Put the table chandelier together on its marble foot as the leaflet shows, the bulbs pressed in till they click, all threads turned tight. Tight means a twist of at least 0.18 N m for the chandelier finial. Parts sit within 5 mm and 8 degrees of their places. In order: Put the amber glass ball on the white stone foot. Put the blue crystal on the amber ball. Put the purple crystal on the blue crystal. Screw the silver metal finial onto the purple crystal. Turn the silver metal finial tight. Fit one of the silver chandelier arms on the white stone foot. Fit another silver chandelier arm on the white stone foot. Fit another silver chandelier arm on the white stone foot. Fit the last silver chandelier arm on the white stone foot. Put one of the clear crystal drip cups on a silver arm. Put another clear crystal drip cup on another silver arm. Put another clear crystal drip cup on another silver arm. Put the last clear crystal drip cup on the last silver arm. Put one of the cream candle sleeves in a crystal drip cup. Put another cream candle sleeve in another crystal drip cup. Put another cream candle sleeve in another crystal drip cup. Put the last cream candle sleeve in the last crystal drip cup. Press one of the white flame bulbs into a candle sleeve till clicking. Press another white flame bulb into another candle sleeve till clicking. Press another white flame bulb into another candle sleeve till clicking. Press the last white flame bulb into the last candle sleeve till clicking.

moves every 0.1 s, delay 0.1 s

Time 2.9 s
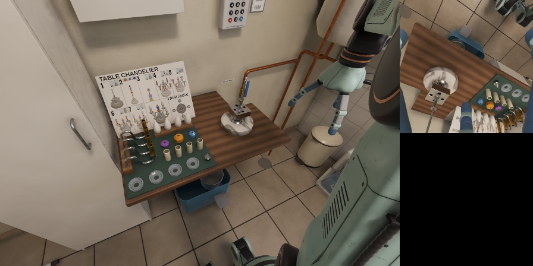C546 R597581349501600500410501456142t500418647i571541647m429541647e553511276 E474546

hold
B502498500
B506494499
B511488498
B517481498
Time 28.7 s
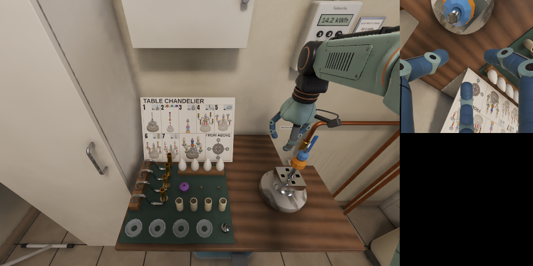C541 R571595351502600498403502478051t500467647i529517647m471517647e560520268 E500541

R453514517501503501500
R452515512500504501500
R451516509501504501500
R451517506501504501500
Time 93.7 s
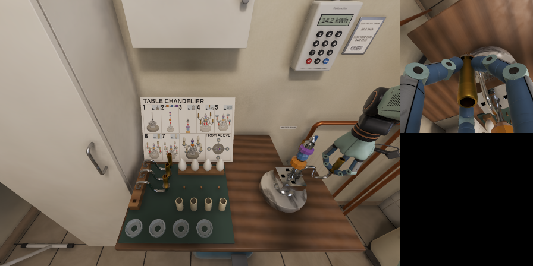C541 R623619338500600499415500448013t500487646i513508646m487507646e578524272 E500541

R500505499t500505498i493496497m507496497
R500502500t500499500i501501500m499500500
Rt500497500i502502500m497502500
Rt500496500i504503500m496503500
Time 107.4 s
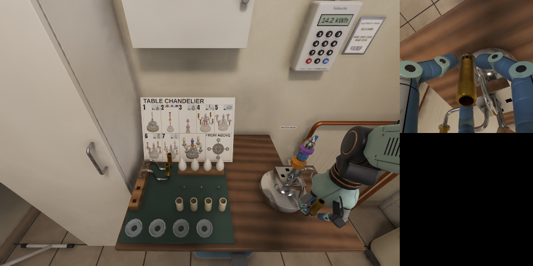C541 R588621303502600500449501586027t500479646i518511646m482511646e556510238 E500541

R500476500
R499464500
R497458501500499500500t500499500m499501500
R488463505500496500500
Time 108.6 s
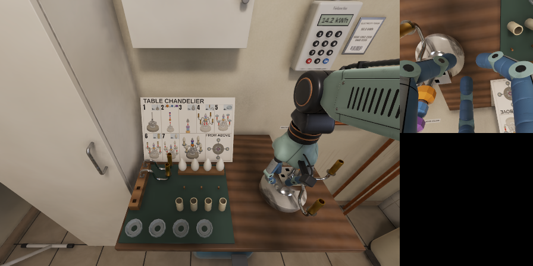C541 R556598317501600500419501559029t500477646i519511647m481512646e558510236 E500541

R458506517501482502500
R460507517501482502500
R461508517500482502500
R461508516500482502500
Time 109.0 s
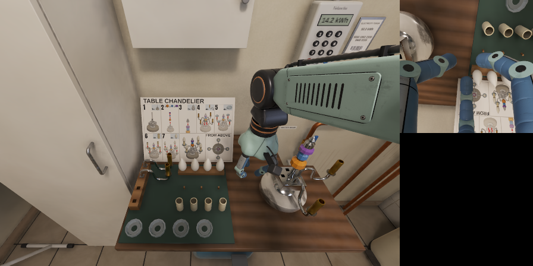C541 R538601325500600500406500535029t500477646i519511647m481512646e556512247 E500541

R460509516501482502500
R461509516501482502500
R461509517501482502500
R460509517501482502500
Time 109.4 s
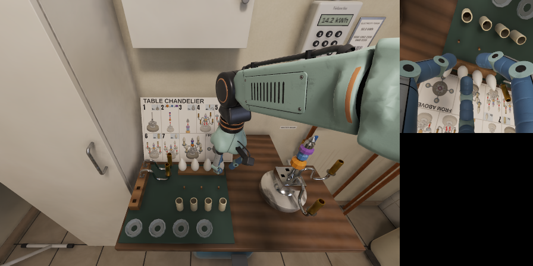C541 R521604332498600500400498508029t500477646i519511647m481512646e551515258 E500541

R459510517501482502500
R458511517501483501500
R457513518501483501500
R456515519501482502500
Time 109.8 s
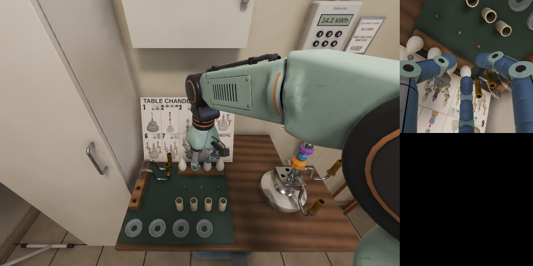C541 R503609340497600500402497482029t500477646i519511647m481512646e542522269 E500541

R455516519501483502500
R455518518502485501500
R458520517502487501500
R469519513501490502500
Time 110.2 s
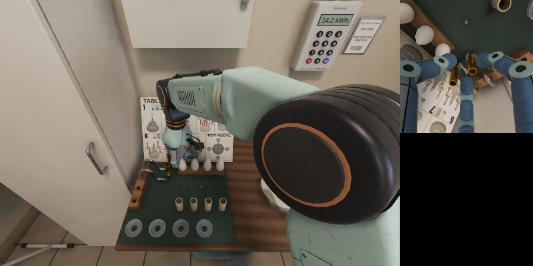C541 R483616348496600500409497458029t500477646i519511647m481512646e530532280 E500541

R482516508501494501500
R492510504501497501500
R497505501
R500502501
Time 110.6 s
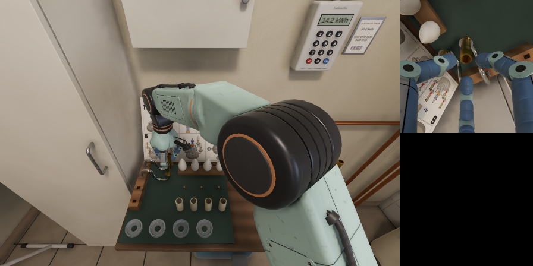C541 R476622352495600500413496450029t500477646i519511647m481512646e526536283 E500541

hold
R500500500
hold
R500502500
R500511500
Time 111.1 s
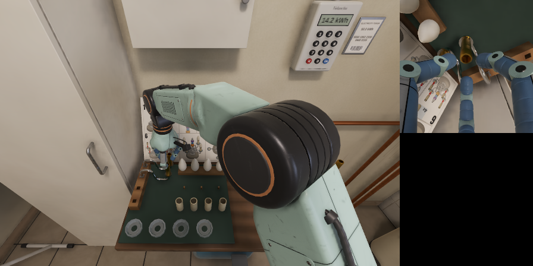C541 R476622352495600501413496450029t500477646i519511647m481512646e526536283 E500541

R499521500
R499528500
R499531500
R499530500
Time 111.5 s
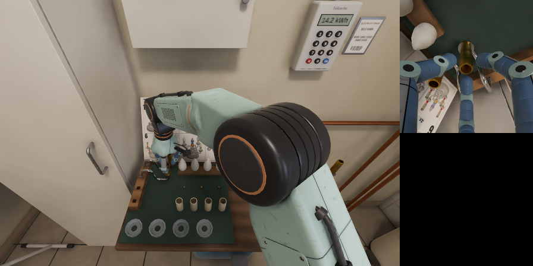C541 R475632352495600500413496450029t500477646i519511647m481512646e525540286 E500541

R498524500t500504500i495497500m504497500
R499514500
Rt500504500i495497500
Rt500504500i495497499m504498500
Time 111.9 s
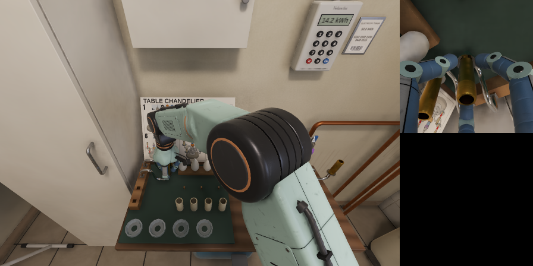C541 R475640352495600500413496450022t500481646i516509647m483509647e524542288 E500541

Rt500504500i495497499m504498500
Rt500504500i495497500m504498500
Rt500501500i499499499m501500499
Rt500507496i489494494m511494494
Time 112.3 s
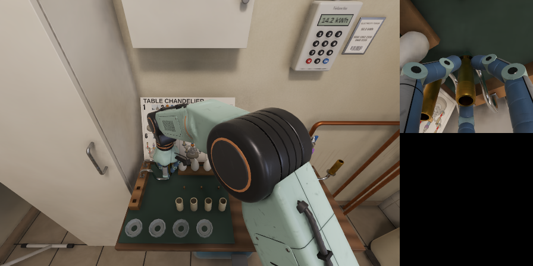C541 R475640352495600500413496450016t500484647i513508648m485508647e524542288 E500541

Rt500515492i480489486m520489487
Rt500520488i474485480m526485481
R500499500t500519489i475485481
R499491500500500498500t500513493i481490488m519489488
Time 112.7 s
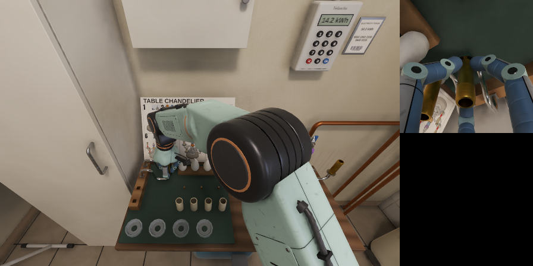C541 R475640352495600500413496450013t500486645i512507646m487508646e524542288 E500541

R498482500500500497500t500512494i482490489m518490489
R498476500t500513493i481489488m519489488
R500473500500502500500t500512494i482490489m518490489
R503466500500512500500t500513493i481490488m519489488
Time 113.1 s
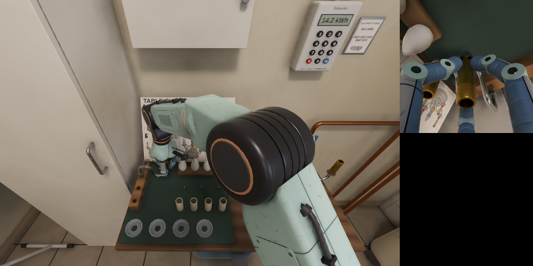C541 R474630352497600501413498451013t500485645i512507646m487508646e524539286 E500541

R506460499499524500500t500516492i478488486m522488486
R511459498499531500500t500517490i476487483m524486483
R517462498499534500500t500518489i475486482m525486482
R522469497498535499500t500518490
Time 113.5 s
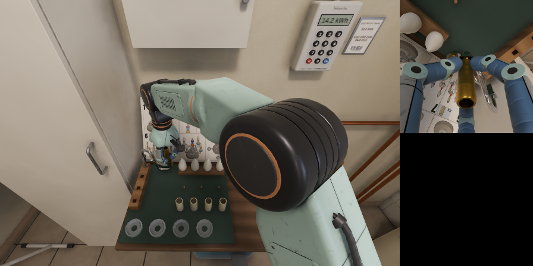C541 R478615351497600501401497486013t500486645i512507646m487507646e527535282 E500541

R525475496498536499500
R526481495499535500500
R528484495499535500500
R529488495499535500500
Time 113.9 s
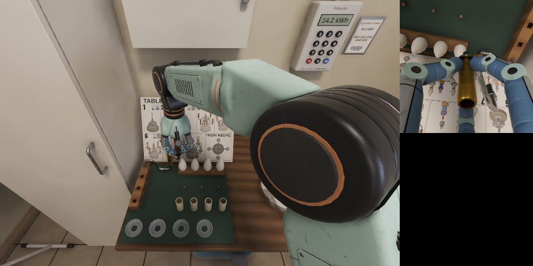C541 R490605349498600501411498545013t500486645i512507646m487508646e536527276 E500541

R529490496499535499500
R529492496499534499500
R529494495499535499500
R529496495499535500500
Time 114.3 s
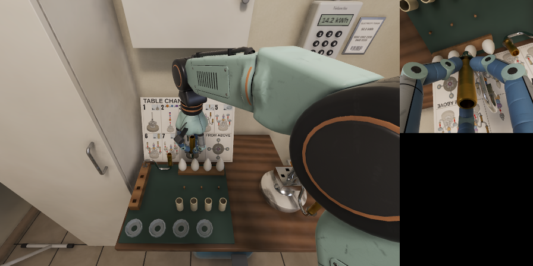C541 R503601347499600501446499584013t500486645i512507646m487508646e542522271 E500541

R529497495500535500500
R530498495500535499500
R530499495499535499500
R530500495499534500500
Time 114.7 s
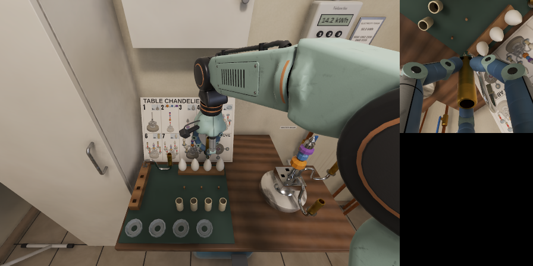C541 R515600345499600501490499599013t500486645i512507646m487508646e547520266 E500541

R532501495499535499500
R533503495499535499500
R534504495500535499500
R536506494500535499500
